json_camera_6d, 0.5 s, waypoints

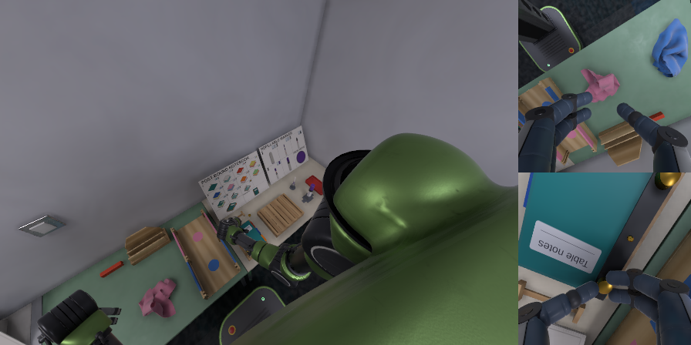R -134 361 1016, -1 65 76, -33 71 -61, 9, tips 0 -15 129, 12 10 130, -12 11 131. L -498 469 558, 0 64 77, -100 5 -4, 32, tips 0 25 145, 12 -24 147, -12 -24 147. Base. Head -39 50. Camera 1814, 0 -64 -77
{"right": {"position": [-0.134, 0.361, 1.016], "rotation": [0.943, 0.260, -0.209, -0.333, 0.715, -0.615], "gripper": 0.009, "thumb": [0.000, -0.015, 0.129], "index": [0.012, 0.010, 0.130], "middle": [-0.012, 0.011, 0.131]}, "left": {"position": [-0.498, 0.469, 0.558], "rotation": [0.065, 0.766, -0.639, -0.998, 0.048, -0.044], "gripper": 0.032, "thumb": [0.000, 0.025, 0.145], "index": [0.012, -0.024, 0.147], "middle": [-0.012, -0.024, 0.147]}, "base": [0.000, 0.000, 0.000], "head": [-0.675, 0.873]}

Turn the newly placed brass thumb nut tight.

{"right": {"position": [-0.134, 0.360, 1.016], "rotation": [-0.151, 0.757, -0.636, -0.988, -0.119, 0.094], "gripper": 0.000, "thumb": [0.000, -0.010, 0.127], "index": [0.012, 0.006, 0.128], "middle": [-0.012, 0.007, 0.129]}, "left": {"position": [-0.498, 0.469, 0.559], "rotation": [0.065, 0.766, -0.640, -0.998, 0.048, -0.044], "gripper": 0.032, "thumb": [0.000, 0.025, 0.145], "index": [0.012, -0.024, 0.147], "middle": [-0.012, -0.024, 0.147]}, "base": [0.000, 0.000, 0.000], "head": [-0.674, 0.873]}
